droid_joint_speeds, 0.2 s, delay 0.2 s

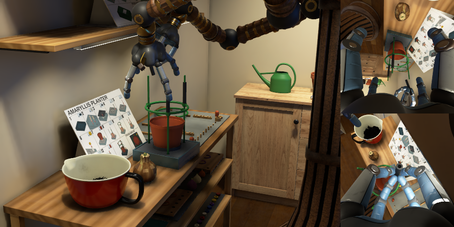R joints 3 64 -64 101 55 -82 149, 629 308 424, 23 56 -79, 47 -78 -42, 12, tips 0 -20 178, 20 4 178, 1 12 175, -12 0 175. L joints 101 113 -107 114 130 -58 -121, 472 556 397, 13 -37 -92, 46 85 -28, 195, tips 0 110 179, 110 0 179, 0 -110 179, -110 0 179. Torso joints 494. Base. Camera -416 1948 775, 48 -83 -29, -86 -50 0

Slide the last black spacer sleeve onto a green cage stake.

[0.00, 0.00, 0.00, 0.00, 0.00, 0.00, 0.00, 0.96, -0.003, -0.006, 0.000, 0.007, 0.000, 0.001, 0.002, 0.006, 0.001, 0.000, 0.000, 0.000, -0.01, 0.00, 0.00, -0.01, 0.00, -0.01, 0.00, 0.00, 0.000, 0.000, 0.000, 0.000, 0.000, 0.000, 0.000, 0.000, 0.000, 0.000, 0.000, 0.000, -0.002, -0.002, -0.001, 0.00]
